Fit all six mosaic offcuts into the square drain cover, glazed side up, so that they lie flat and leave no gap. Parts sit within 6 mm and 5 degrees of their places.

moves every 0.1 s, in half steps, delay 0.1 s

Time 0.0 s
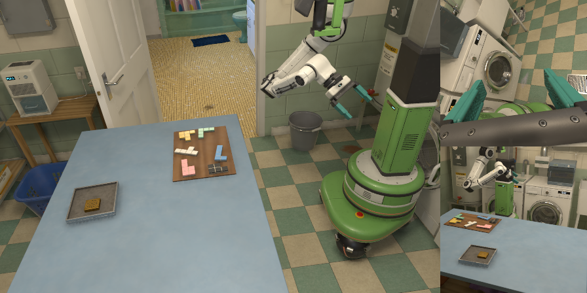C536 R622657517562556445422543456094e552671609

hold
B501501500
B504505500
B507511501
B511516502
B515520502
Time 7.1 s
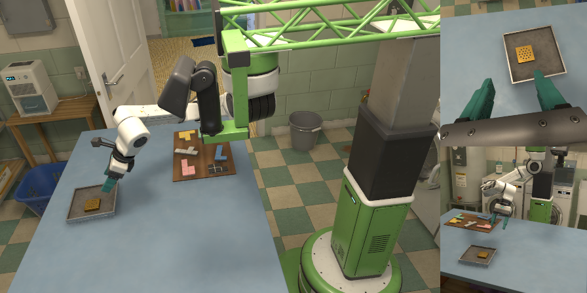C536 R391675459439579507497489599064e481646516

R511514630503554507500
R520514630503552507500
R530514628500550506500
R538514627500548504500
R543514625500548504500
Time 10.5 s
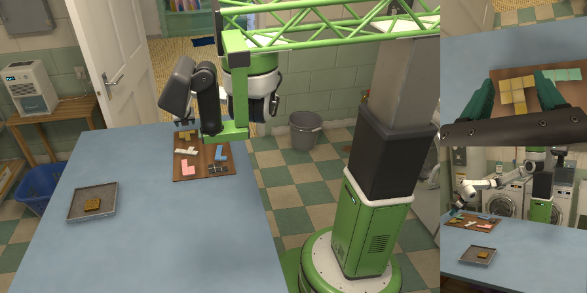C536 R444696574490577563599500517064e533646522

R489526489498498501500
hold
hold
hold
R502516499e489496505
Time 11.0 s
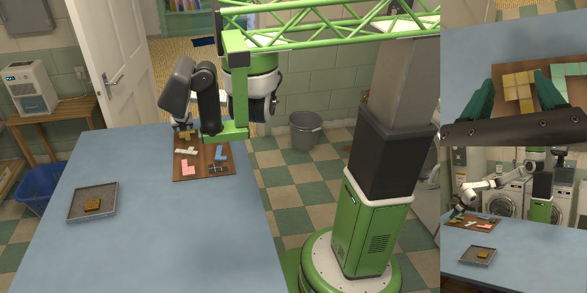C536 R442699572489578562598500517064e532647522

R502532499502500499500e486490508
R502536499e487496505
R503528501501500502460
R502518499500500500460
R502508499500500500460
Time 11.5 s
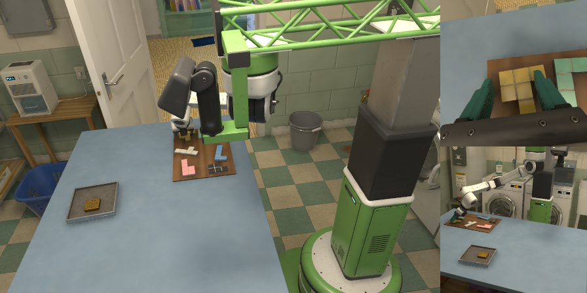C536 R442707572489577563598500517064e531646522

hold
hold
R503498501500500500460
R503498501500500500490
R503498501500500500490
R502498499500500500490
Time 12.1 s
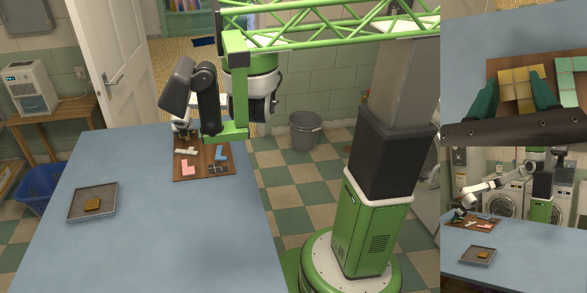C536 R442707572489577563598500517052e531646522

hold
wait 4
R501478497500498500500
R495458489500492500500
R482454468501474502500
R469466446500458500500
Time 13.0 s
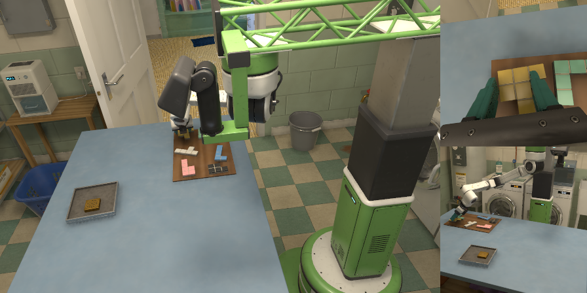C536 R440701569484577562597500526052e533643523

R462474434500448500500
R457480429498444501500
R459484428498442501500
R459488426500442500500
R459490426501442502500e495468515
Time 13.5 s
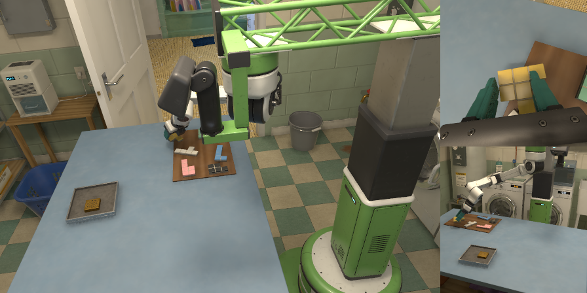C536 R429695551457577546572500569052e538637525

R458490424498442501500
R460490426498442501500
R460492426498442501500
R460494424498442501500
R460494424500442500500
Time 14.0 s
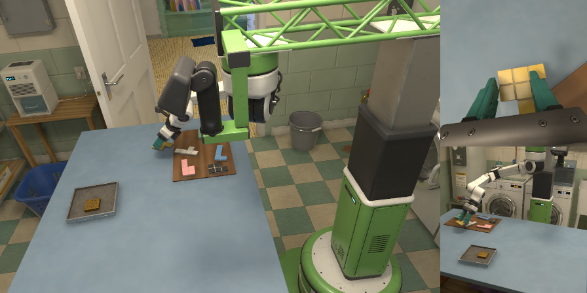C536 R419694533440578521533500594052e536629529

R461494423500442500500
R462494425498442501500
R463496427499442503500
R463496427499442503500
R462496425499442503500
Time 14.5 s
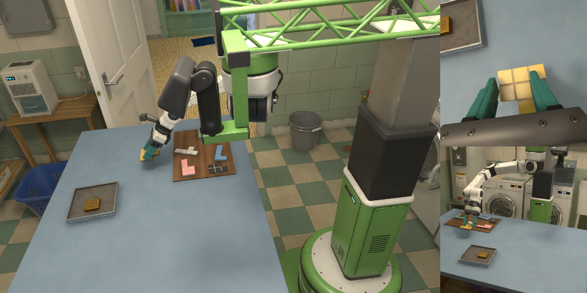C536 R407693511439577484476500597052e522620534

R462496425500442500500
R464498424500442500500
R467498425501444502500
R467498427499444503500
R467500427501444502500
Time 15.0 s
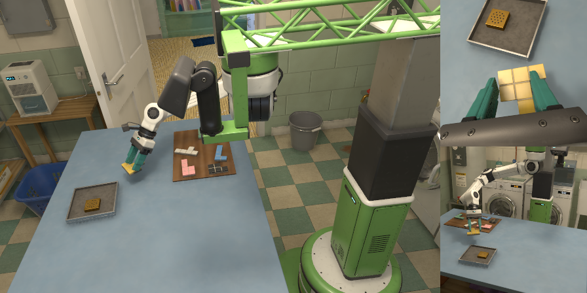C536 R397692491454577456431501572052e505629531

R467502427500442500500
R467502427500442500500
R467502427500444500500
R468502429501444502500
R471506430501444502500
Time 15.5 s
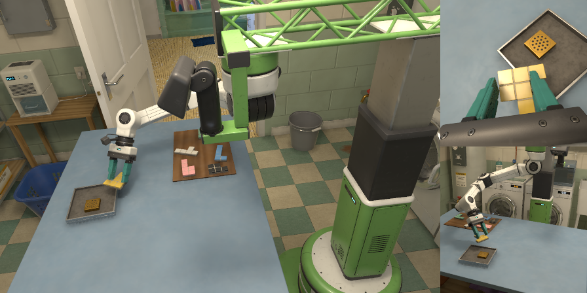C536 R388693472483577439404501527052e479632523

R469510431501446502500
R471512436500450500500
R475514445500456500500
R485520463501468502500
R493524477501482502500
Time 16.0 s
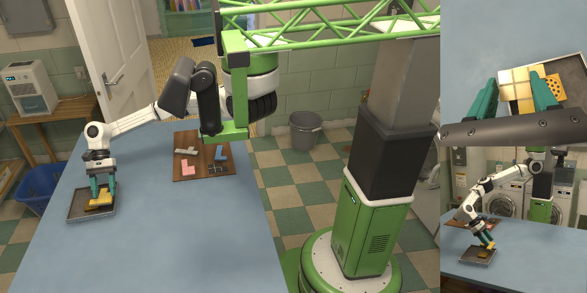C536 R380697457510577437401500485052e456633507

R499516492
R501504497500498500500
hold
hold
hold
R503502501
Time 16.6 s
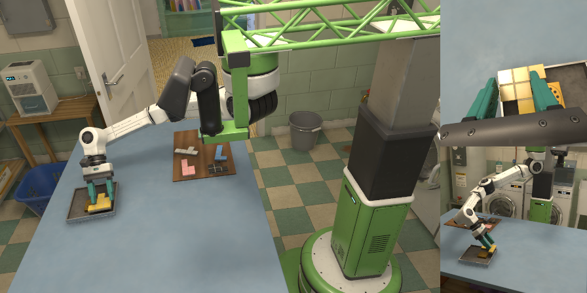C536 R380699456512577438402500482052e454634504

R503508503
R504510505
R504508505
R503508503
R503508501
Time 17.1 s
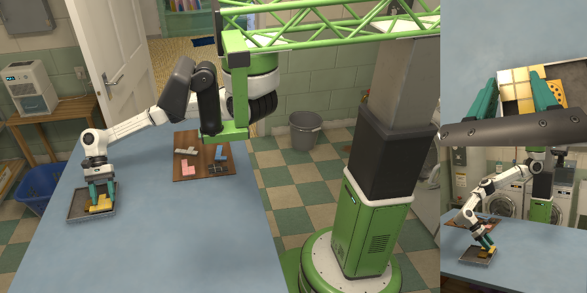C536 R380702457512577437402500482052e454635504

R502506499
R502506499
R504508498
R504508500
hold
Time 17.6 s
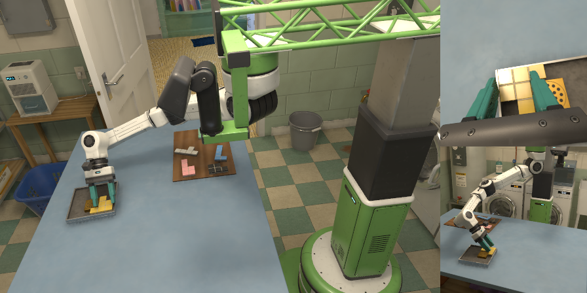C536 R380704457512577438402500482052e454636503

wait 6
R504498498500500500510
R504498498500500500506
hold
hold
hold
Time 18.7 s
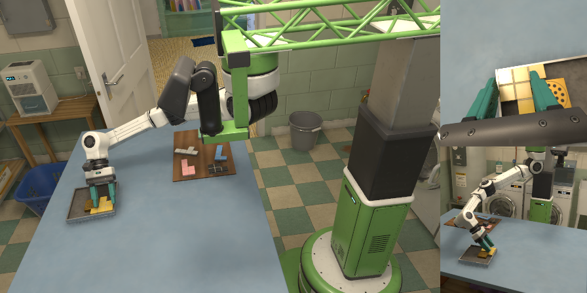C536 R380704457512577438402500482053e454636503

hold
R503498501
hold
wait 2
R508480503500504500500
R514460512500508500506
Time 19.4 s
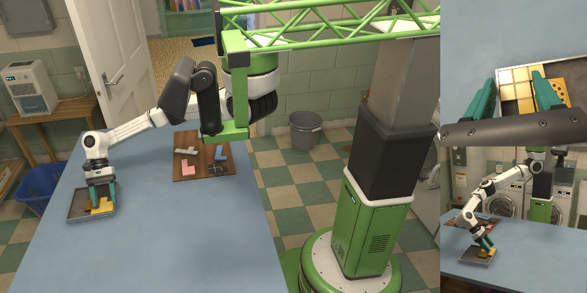C536 R380704457512577437402500482058e454636503

R532454534501522502500
R554460556500538500500
R573468571498548501500
R580478573498552501500
R588486572498552501500
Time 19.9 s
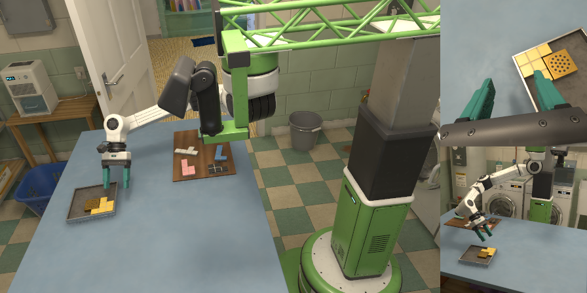C536 R395694471489577438401499517064e482633523

R593490567500552500500
R598494563499550498500
R598496559497550499500
R601498555498548501500
R605500549500548500500
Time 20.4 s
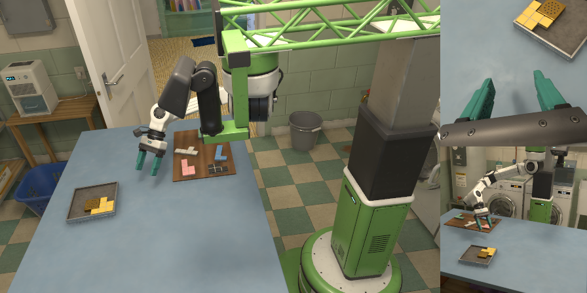C536 R420692488461577449420499560064e524632530

R608502546500546500500
R609504543500544500500
R610506541500544500500
R612506536498544501500
R613508533498542501500
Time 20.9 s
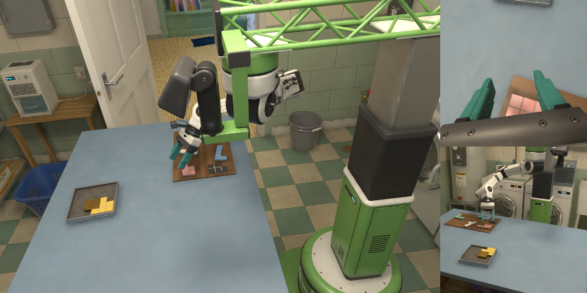C536 R449694499443576469452499587064e563628518

R614510530500540500500
R610514526499538498500
R600516521499534498500
R580520516500526500500
R557520511500518500500
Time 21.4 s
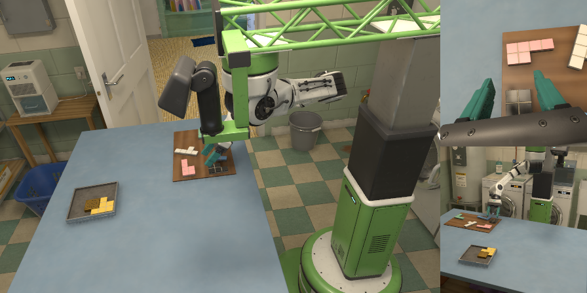C536 R475697505436576489482499598064e589623495

R531514507500510500500
R512504504
hold
hold
hold
hold
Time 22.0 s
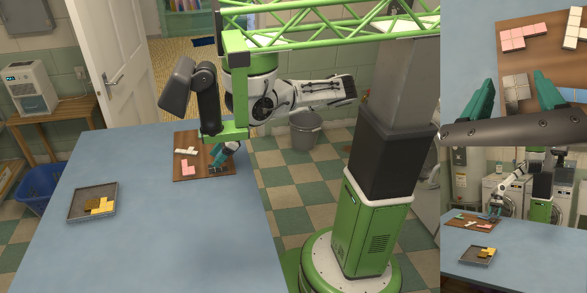C536 R479699505436576492487499599064e592623491

R503502501
hold
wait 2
R503516501498500501500e493524499
R504532500e491534495
R504536500e491530499
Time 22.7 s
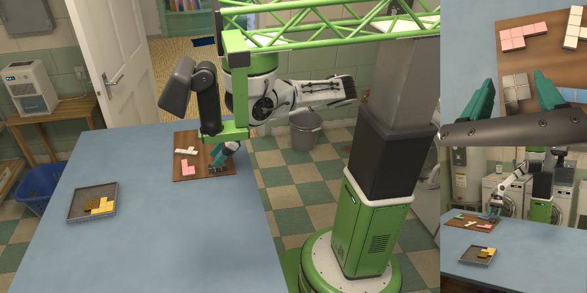C536 R479700506436576491487500599064e591624491

R505530502500500500460e491520504
R505520502500500500460e492514506
R503508501500500500460e492508508
R503502501500500500460e494504507
R503500501500500500460e494502507
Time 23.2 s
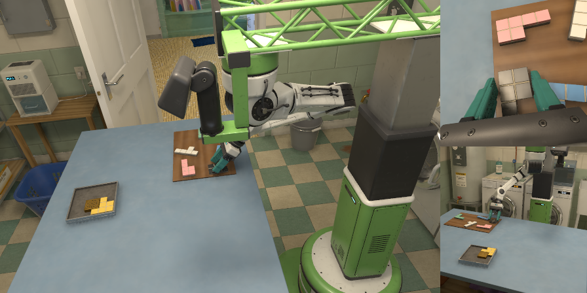C536 R479707506436576491487500599052e591629489

R503500501500500500490e494504507
R503500501500500500490e495502509
R503500501501500502490e495500509
Re495500509
R502500499500500500500
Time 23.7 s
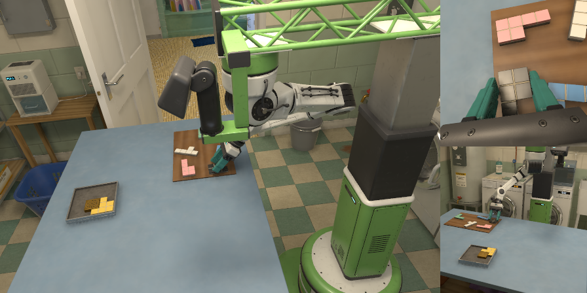C536 R479707506436576491486500599052e591629489

hold
hold
hold
R500480500
R494462500
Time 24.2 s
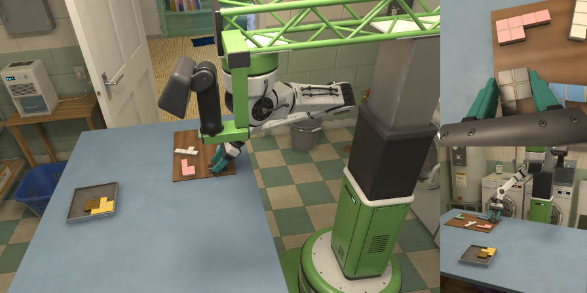C536 R479707506436576491487500599052e591629490

R461456499e472484548
R424462495e443502576
R399470492e418518590
R390478490e403536586
R387482489500498500500e395546576
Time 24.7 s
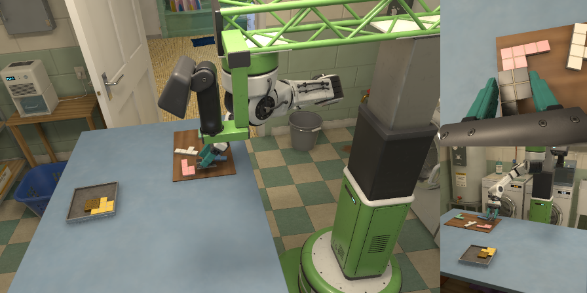C536 R465698505436576491486500599052e582627503

R386486487
R387488484
R386490480501500502500
R387492478
R386494476
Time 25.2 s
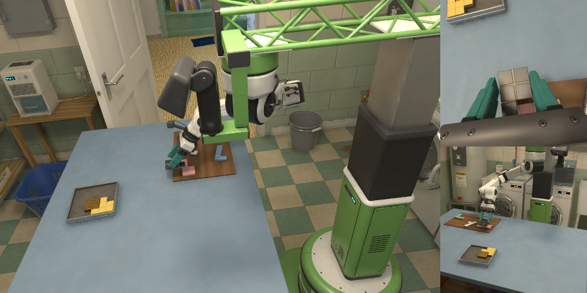C536 R430694500436576490485500599052e547640521

R387494473
R388496471
R391498467500498500500
R391500463
R392502460
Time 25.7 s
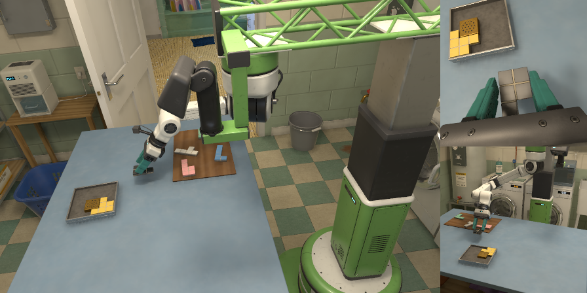C536 R400693492436576489484501599052e514645524

R394504458
R396506454501498502500
R399510451
R411514453
R427520459
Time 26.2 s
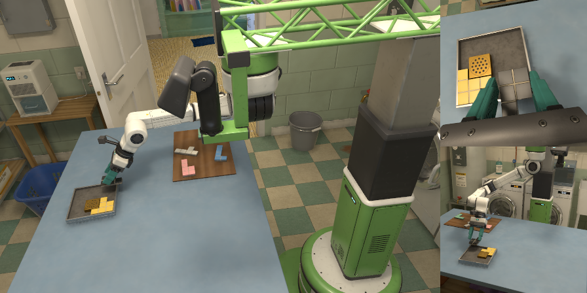C536 R372696480436576488483501598052e484646518

R454524474
R479526487
R495518498
hold
hold
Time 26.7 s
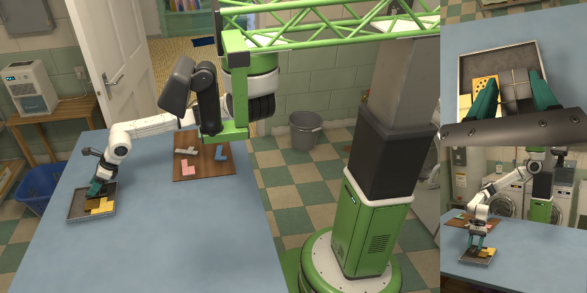C536 R363701475436576489483500599052e478648513

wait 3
R504498498500498500500
R503500497
R504504498500498500500
R504508498
R503508501
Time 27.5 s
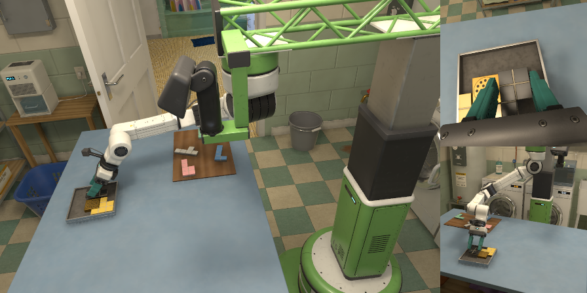C536 R363702475436576488481500598052e478648513

R502506499
R502506499
R502506499
R503504501
hold
